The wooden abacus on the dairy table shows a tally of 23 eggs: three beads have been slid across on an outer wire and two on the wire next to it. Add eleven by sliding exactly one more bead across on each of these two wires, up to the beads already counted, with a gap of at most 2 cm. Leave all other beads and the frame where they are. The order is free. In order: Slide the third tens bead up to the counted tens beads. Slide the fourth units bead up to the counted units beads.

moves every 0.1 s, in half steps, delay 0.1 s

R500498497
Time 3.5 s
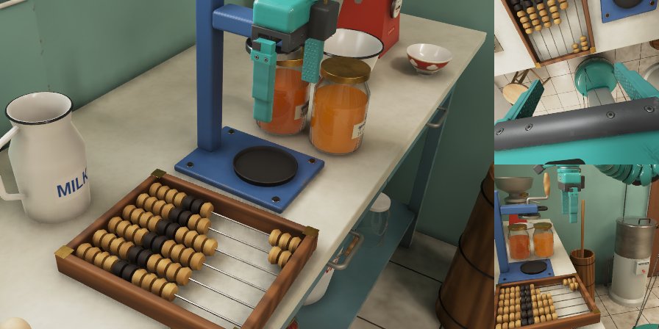C535 R516584406500600500552500586110e567527424

R496504499501500501500
R487514504503500506460e496520499
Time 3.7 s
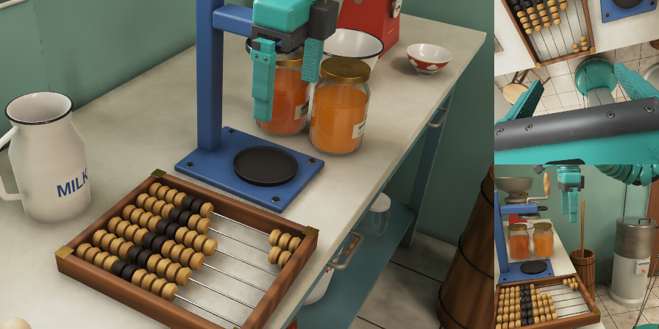C535 R516584406500600500552500586110e567527424

R473530510507498510460
R459550516509498514460
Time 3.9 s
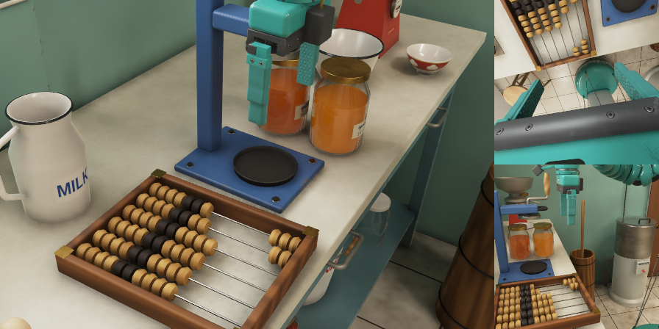C535 R514586407498600501552500586105e567528424

R459550516510498515460
R472538511507498513460
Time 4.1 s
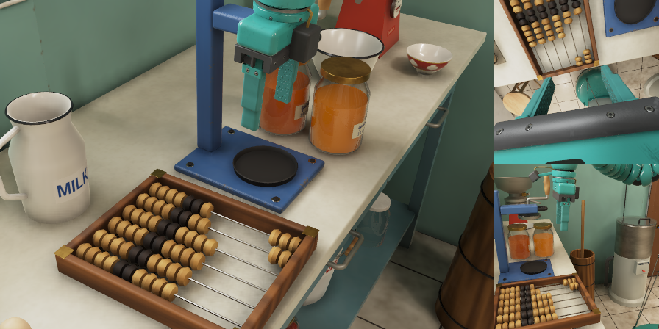C535 R509593409493600505551500586062e566530423

R479524507506498511460
R482522507504500510467
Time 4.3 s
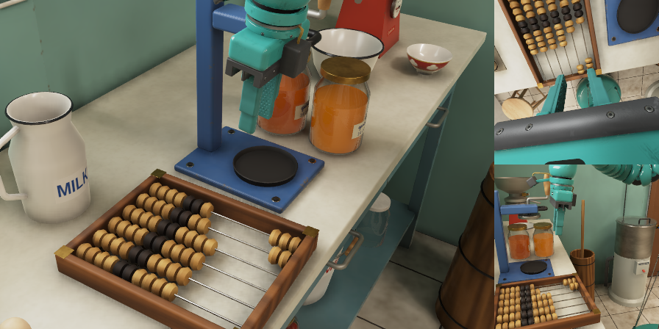C535 R506596410489599507550500586023e566532422

R483524506504500510500
R484526507504500510500
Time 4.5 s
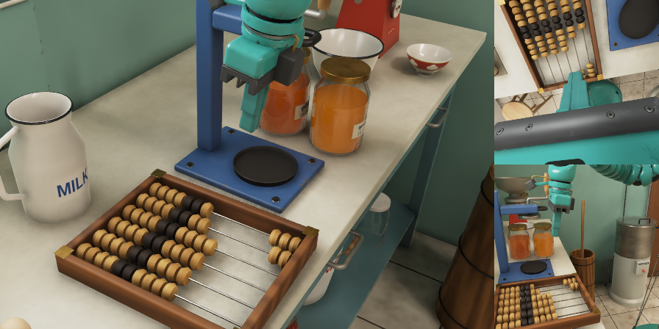C535 R504598411486599508550500586000e566534422

R480534509506498511500
R476544510507498513500e501640417
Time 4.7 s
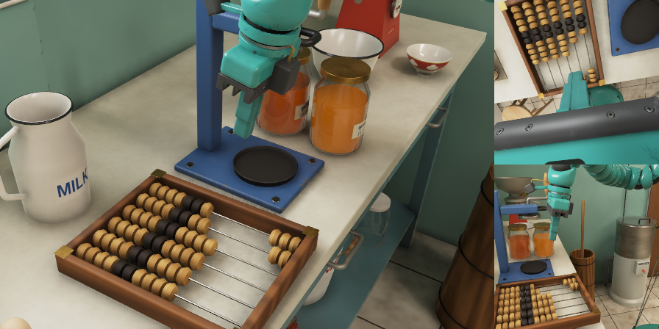C535 R503601412484598509550500587000e566542421

R472558511507500516500e502630415
R470588519510502518500e509634417
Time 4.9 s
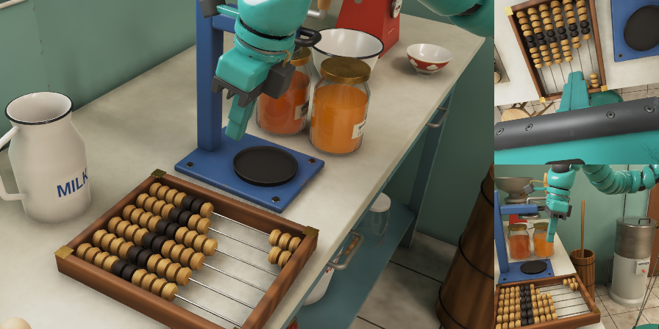C535 R499601412478597511548501588000e566550417

R466614526514502520500e516642415
R466616526516500521500e516636418
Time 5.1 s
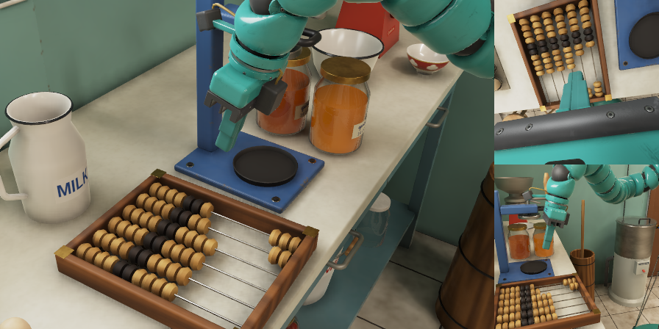C535 R496609414473596513548502587000e566560411

R469608520517498523500e517624426
R480582511513498515500e514592449
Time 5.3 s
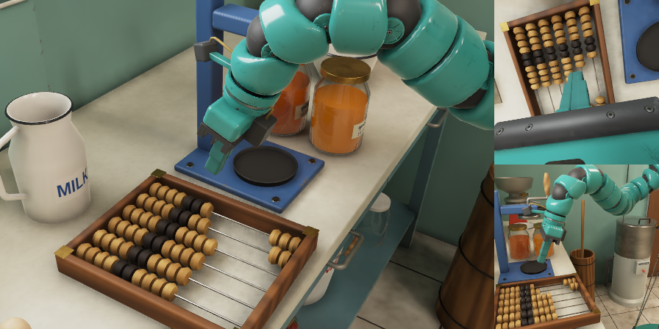C535 R493621417467593517548501588000e567573403

R489548506e501552479
R493524501
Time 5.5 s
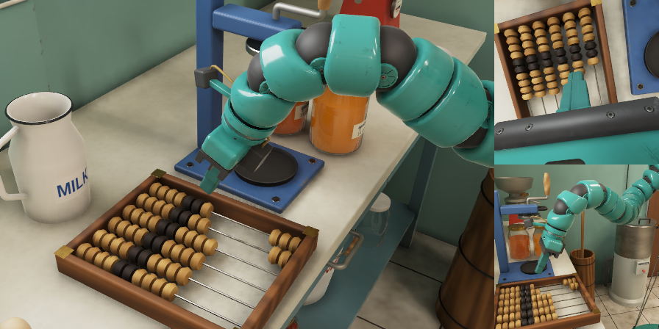C535 R491629418463591520548500588000e568583398

hold
R499498499
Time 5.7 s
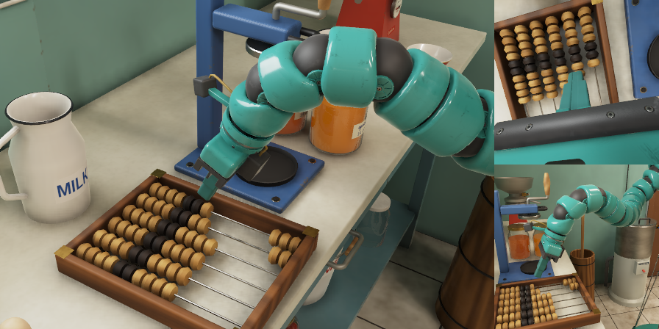C535 R490631418462590521548500588000e568586397

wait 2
R501498499
hold
R503496497
hold
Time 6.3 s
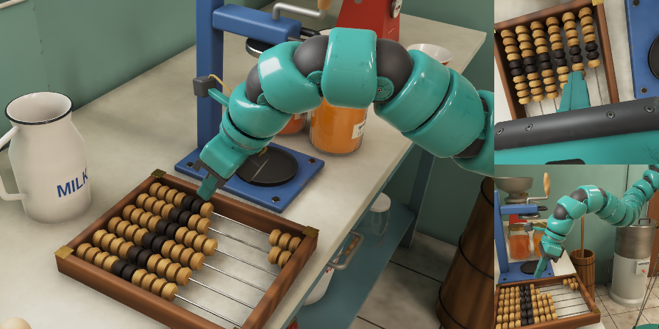C535 R490631418462590521548500588000e568586397

hold
hold
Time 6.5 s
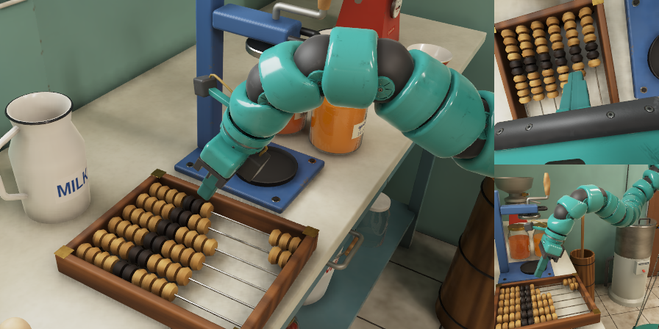C535 R490631418462590521548500588000e568586397

R494510503
R489524506
R487536507
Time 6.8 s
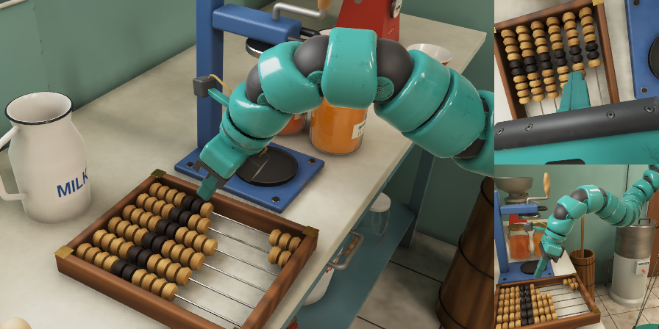C535 R490632418462590521548500588000e568586397

R487542504
R492540503
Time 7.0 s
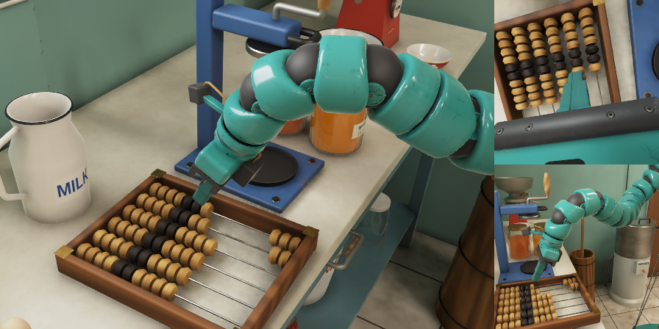C535 R488635419462590521548500588000e567588400

R499532499
R503522494
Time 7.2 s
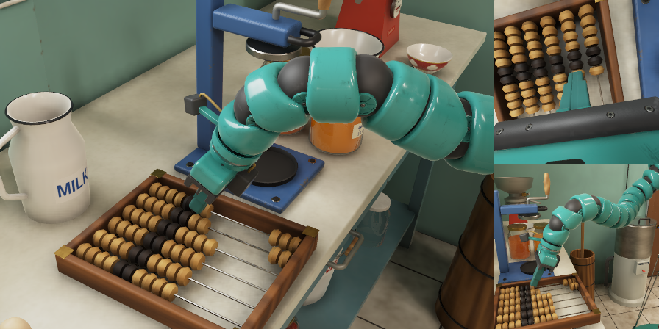C535 R487639420462590521548499588000e566590401

R504514496
R507508496
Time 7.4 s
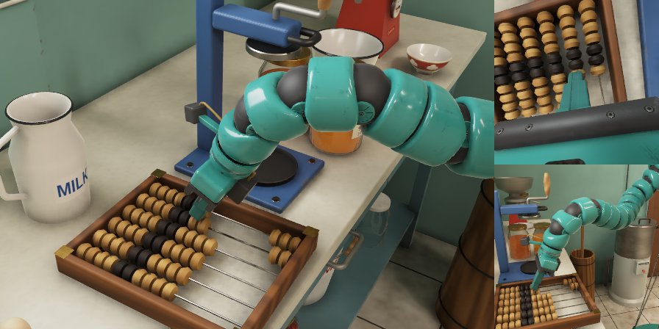C535 R487643420462590521548500588000e566591401

R514504491
R525500486
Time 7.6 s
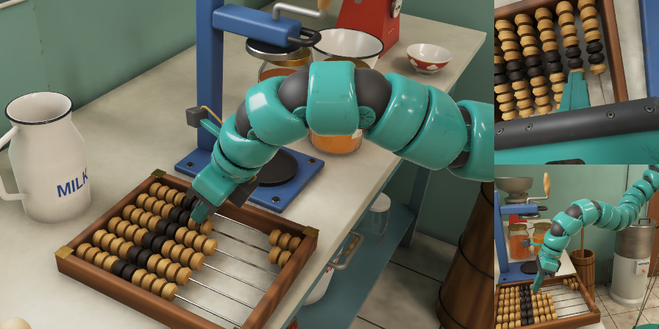C535 R488644419462590521548500588000e567593400

R535500479
R544504476
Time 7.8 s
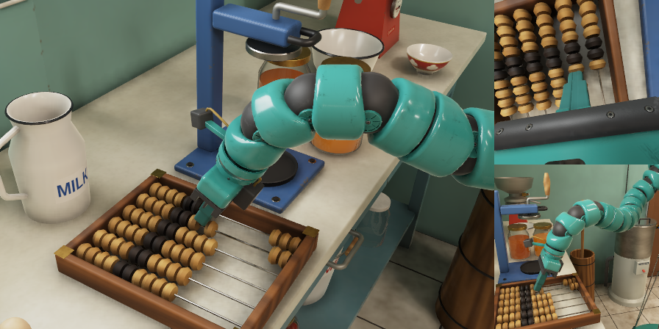C535 R490644418462590521548500588000e569594397

R547500476
R551502471e535524439
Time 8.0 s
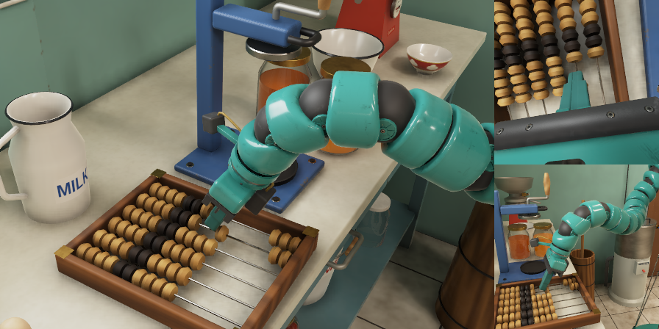C535 R494644416461590520548501588000e573596392

R548500471
R544500473
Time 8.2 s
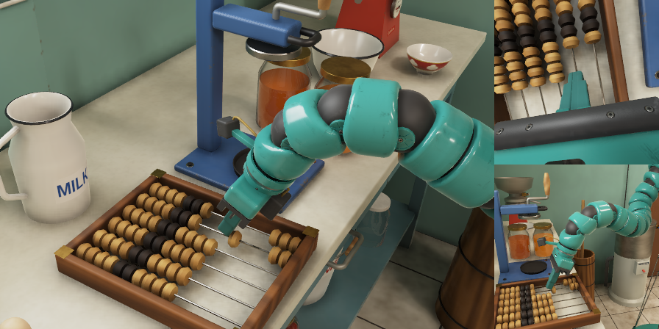C535 R498644414461590520547501588000e576598386

R541498479
R531494483
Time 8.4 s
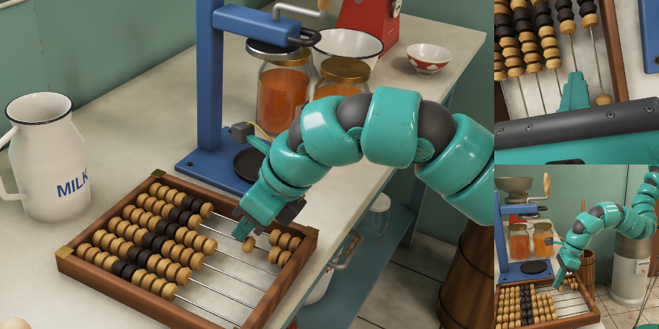C535 R504644410461590520547501588000e580600380

R523494486
R511486491
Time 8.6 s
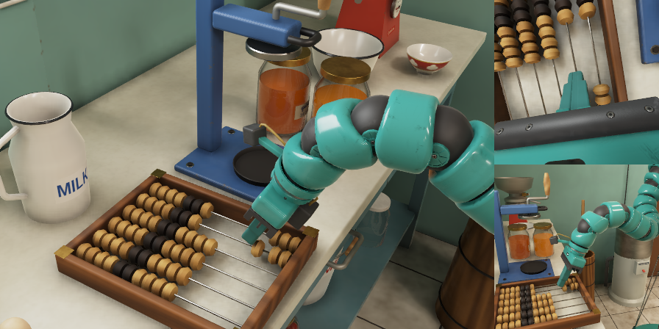C535 R508644409461590520547500588000e583600377

R503476497
R493460507
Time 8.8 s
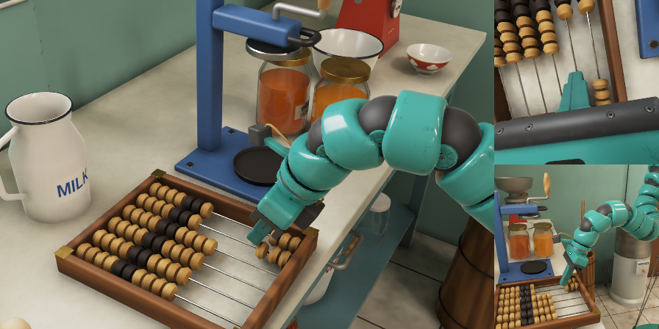C535 R509643408462590520548500588000e583599375

R482450518
R463462534
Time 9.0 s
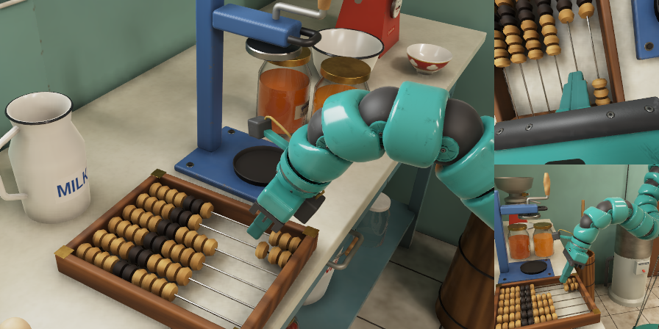C535 R508639408462590521548500588000e582597376

R451484547
R447498554
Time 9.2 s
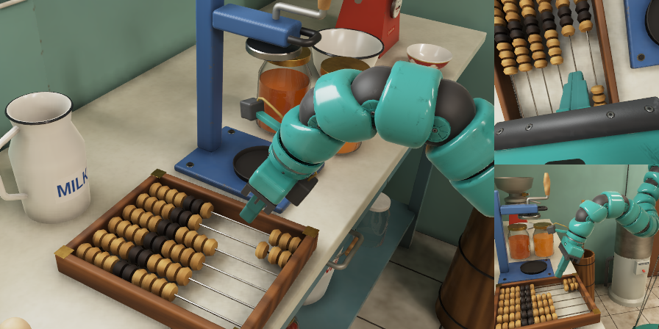C535 R506635411462590521548500588000e578594380

R445500553
R449502551e468480584
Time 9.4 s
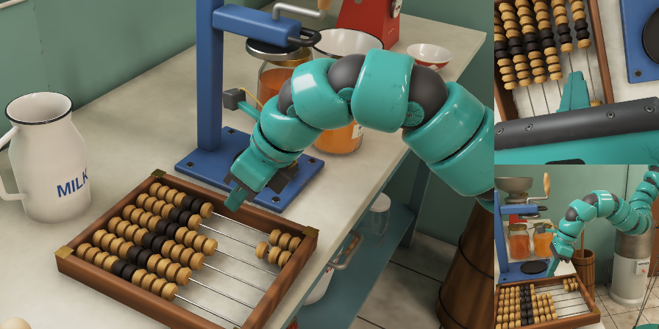C535 R499634418462590521548499588000e573593388

R454502547e469476582
R463500534
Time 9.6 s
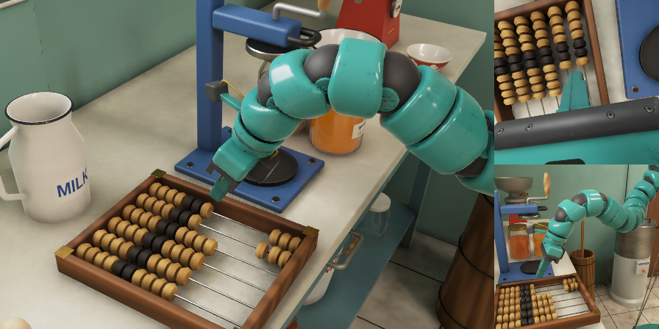C535 R493635423463590522548499588000e569591397

R478500523
hold
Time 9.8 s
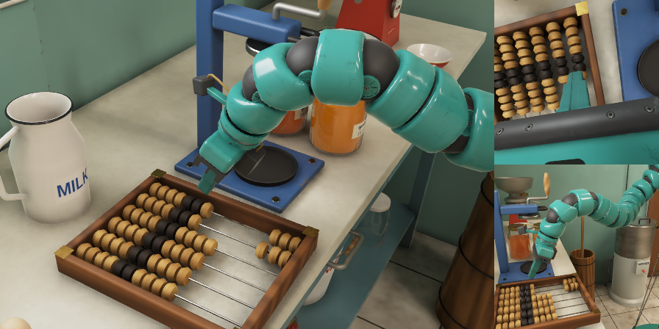C535 R490635427463590522548499588000e566588404

R499500501
hold
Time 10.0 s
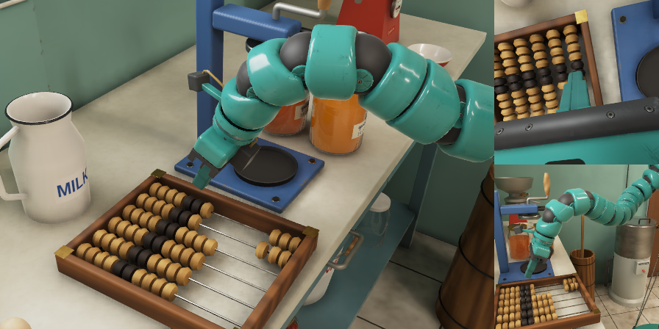C535 R488635429462590521548499588000e565588407

hold
hold
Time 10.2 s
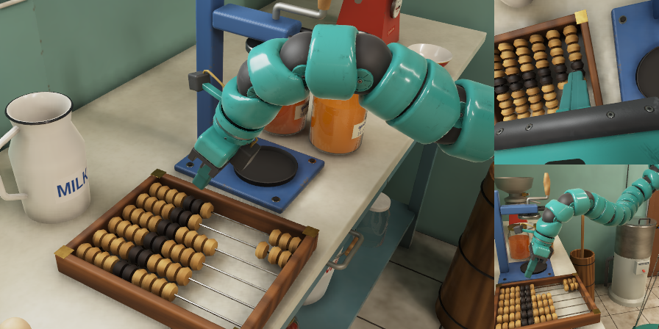C535 R488635429462590521548500588000e566588407

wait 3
R500500494
hold
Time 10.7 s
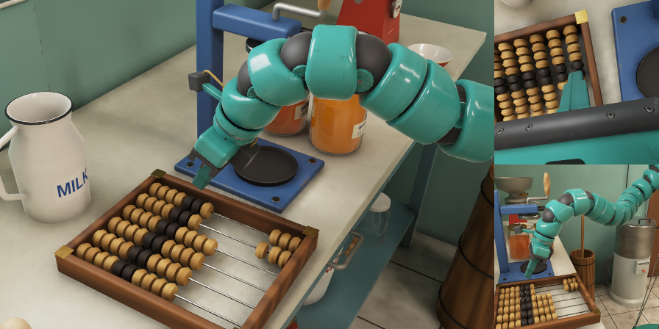C535 R488635429462590521548500588000e566588407

hold
hold
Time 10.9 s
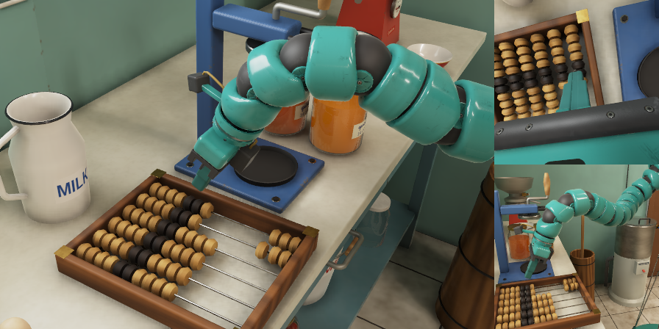C535 R487635429462590521548500588000e566588407

R501506501
R501514501
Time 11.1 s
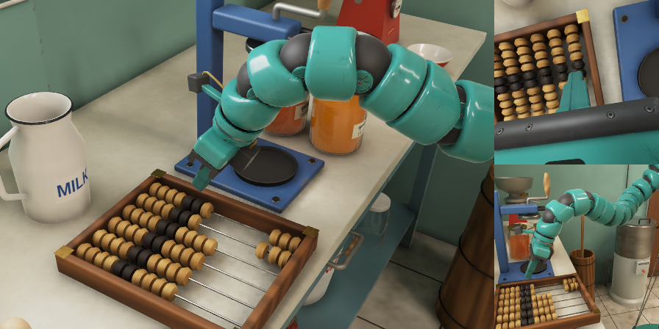C535 R487635429462590521548500588000e566588407

R503522500
R501524499
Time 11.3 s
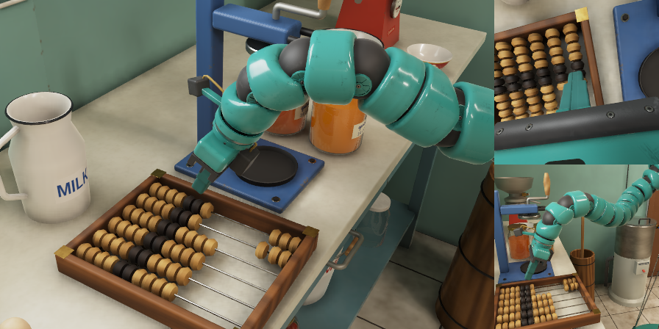C535 R487637429462590521548500588000e566589407

R501524499
R501518499
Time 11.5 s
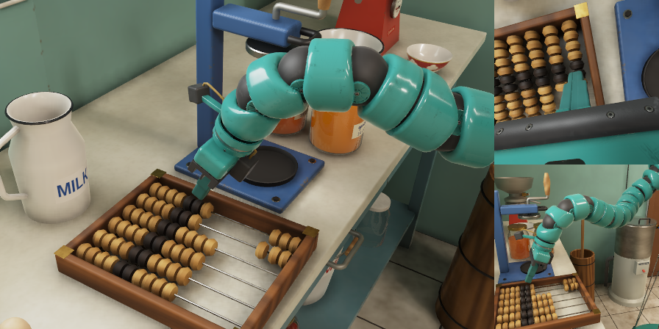C535 R487640429462590521548500588000e566590407

R503512497
R503508497
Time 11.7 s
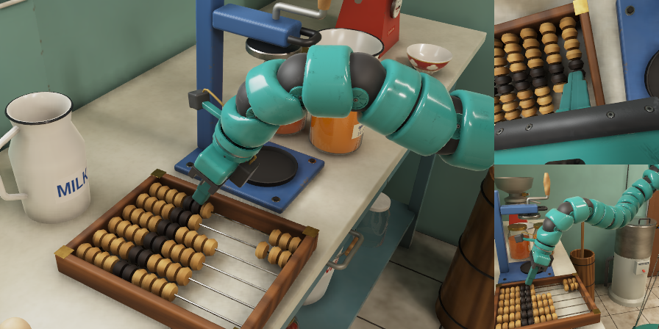C535 R487642429462590521548500588000e566592407

R507506496
R514504491
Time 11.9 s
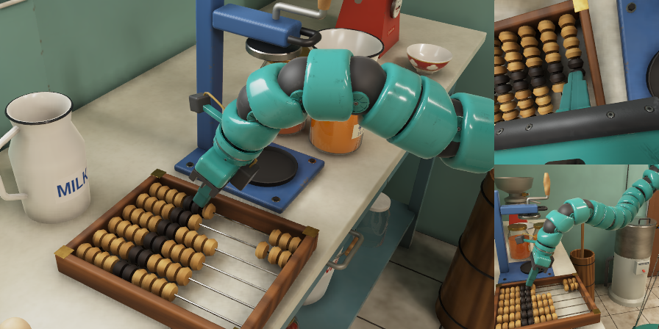C535 R488644429462590521548500588000e566593407

R524502484
R535502479
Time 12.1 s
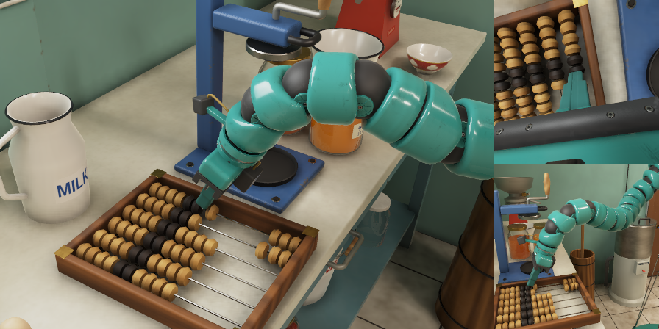C535 R489644428462590521548500588000e568594405

R544502476
R548500474
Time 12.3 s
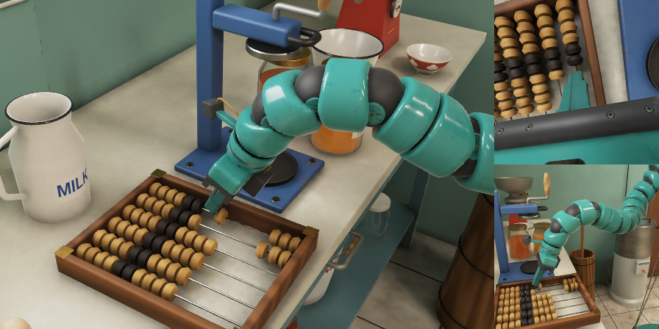C535 R493644426461590520548500588000e570596401

R549502473
R548500471
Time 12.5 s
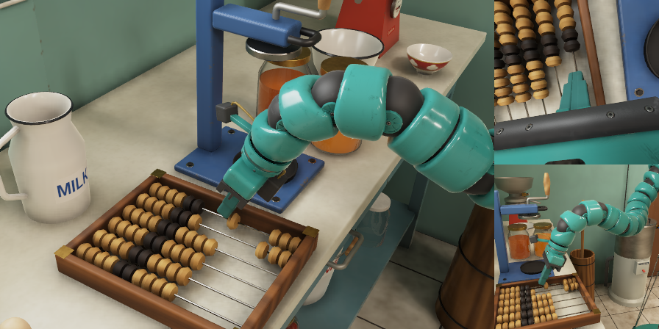C535 R497644424461590520547501588000e574598395

R544498476
R539498477
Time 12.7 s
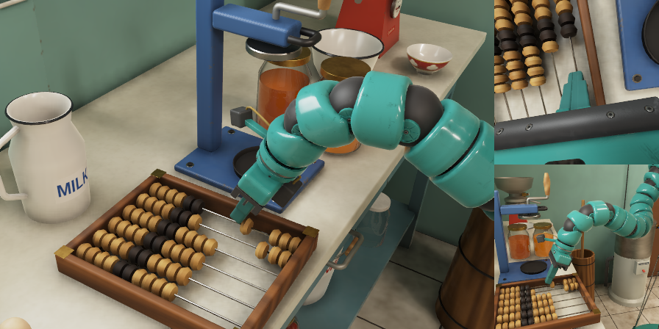C535 R504644420461590520547501588000e578599389

R531496483
R523496486
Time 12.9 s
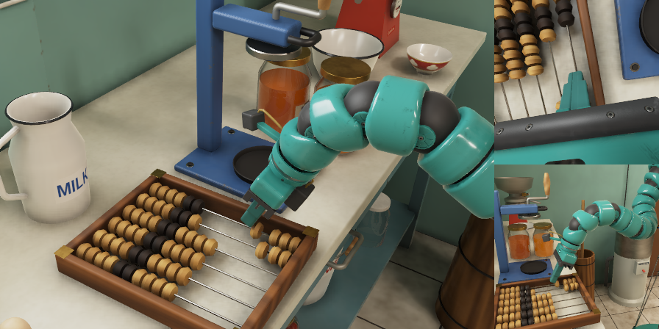C535 R507644418461590520547500588000e581600384

hold
hold
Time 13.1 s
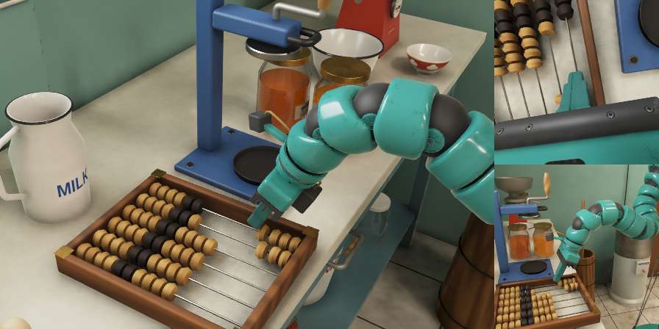C535 R509643417461590520548500588000e582600382

R501498499
hold
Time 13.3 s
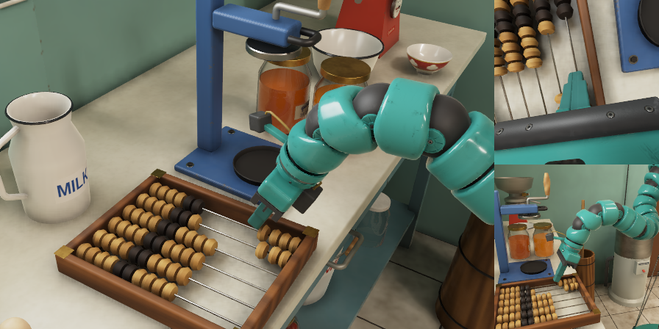C535 R509643417462590521548500588000e582600381

hold
hold
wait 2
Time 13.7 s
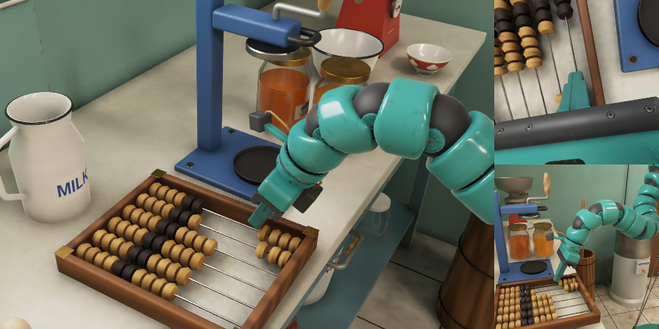C535 R509643417462590521548500588000e582600381

R503500500
hold
hold
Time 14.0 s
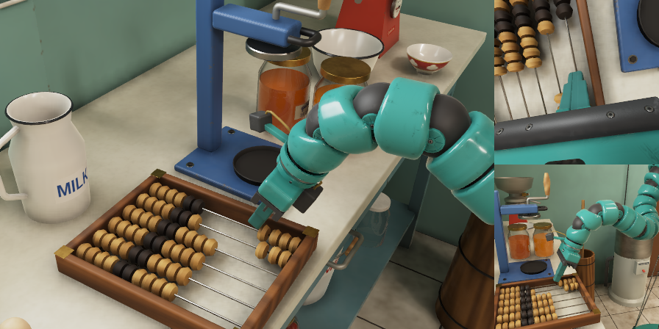C535 R509643417462590521548500588000e582600381

hold
R500484497
R501468496500500500540
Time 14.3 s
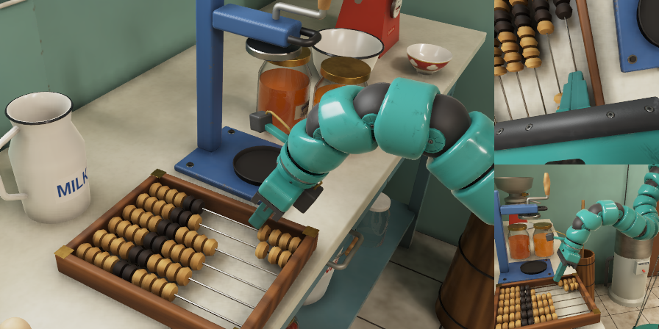C535 R509643418462590521548500588000e582600381

R504444490500500500540
R506424483500500500540
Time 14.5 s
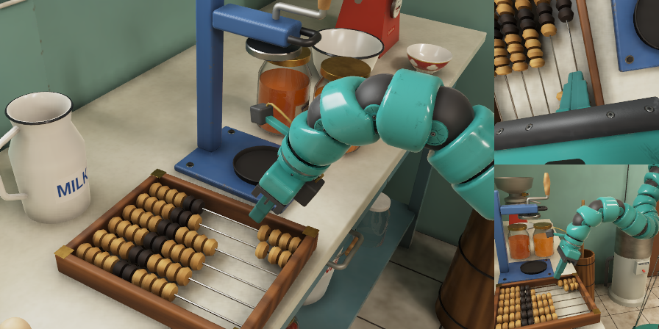C535 R510639417462590521548500588000e582598381

R508416472500500500540
R511422463500500500540
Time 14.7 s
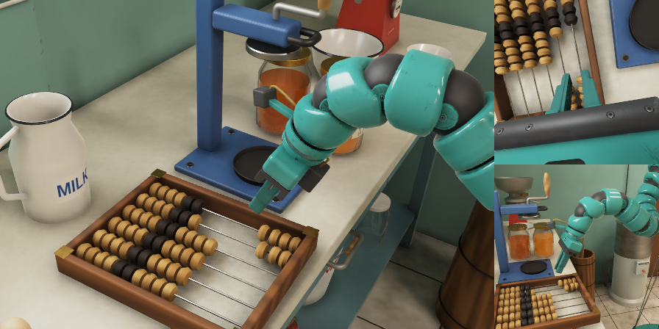C535 R510631415462590520547500588027e581594379

R511442466501500499540
R507464476501502499540
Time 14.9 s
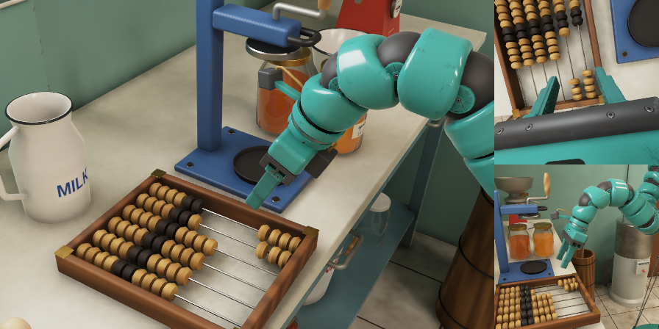C535 R512623411462590520547501588066e580589375

R503480489500502500533
R501492496500500500500
